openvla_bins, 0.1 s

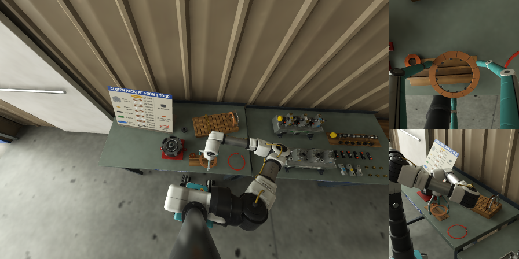R 104 229 1078, 1 42 91, 83 50 -24, 126, tips 0 -68 199, 60 35 200, -61 35 200. Base. Camera 1116, 0 -42 -91

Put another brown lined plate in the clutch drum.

113 120 121 128 131 134 162 128 128 128 128 128 128 128 128 128 128 128 128
